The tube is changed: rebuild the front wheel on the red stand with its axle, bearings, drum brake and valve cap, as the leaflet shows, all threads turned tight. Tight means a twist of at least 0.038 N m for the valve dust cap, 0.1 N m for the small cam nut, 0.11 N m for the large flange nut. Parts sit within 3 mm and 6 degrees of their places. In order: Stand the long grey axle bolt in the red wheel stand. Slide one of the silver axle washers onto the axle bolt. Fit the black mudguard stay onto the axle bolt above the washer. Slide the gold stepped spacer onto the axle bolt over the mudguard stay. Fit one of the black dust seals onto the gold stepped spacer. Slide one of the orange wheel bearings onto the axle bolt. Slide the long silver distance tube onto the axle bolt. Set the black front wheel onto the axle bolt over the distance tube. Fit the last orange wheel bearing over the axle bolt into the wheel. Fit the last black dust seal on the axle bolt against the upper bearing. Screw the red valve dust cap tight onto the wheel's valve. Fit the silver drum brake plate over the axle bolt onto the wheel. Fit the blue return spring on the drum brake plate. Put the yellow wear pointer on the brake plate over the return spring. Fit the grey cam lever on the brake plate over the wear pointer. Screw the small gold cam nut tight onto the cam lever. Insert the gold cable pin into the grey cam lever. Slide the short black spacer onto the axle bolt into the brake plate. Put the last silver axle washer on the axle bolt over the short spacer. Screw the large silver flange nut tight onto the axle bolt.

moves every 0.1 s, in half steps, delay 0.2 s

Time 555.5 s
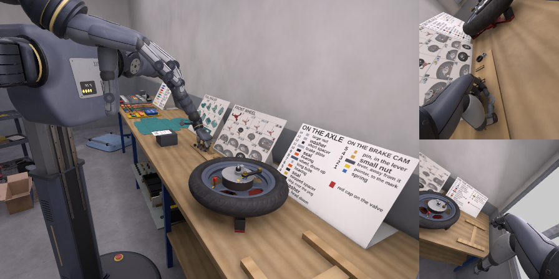C520 R474515346525597507593474527096t515489624i521603625m504605626r487605622l472603603e374502299 L493629561502600498436502577010t517472607i518436608m506456567r491460559l479461554e442516566

L502460482t500498498m500499498l500499499
L500456462500498500500t500499499i500504499m500499500r499499500l500499500
L502450434500496500500m500500501r499499501
L504444410500494500500m500500502l500500501
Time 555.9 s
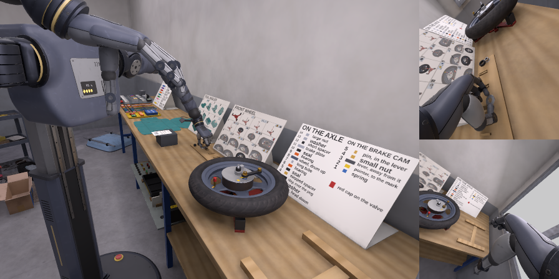C520 R474515346525597507593474527096t515489624i521603625m504605626r487605622l472603603e374502299 L494621557502600498436503577011t517472607i518436608m506456565r490459558l479460553e446505565

L504440398500492502500r500500501
L506438394500492502500
L512442390498494500500t500498498i501504498
L518448386498494500500i501505498
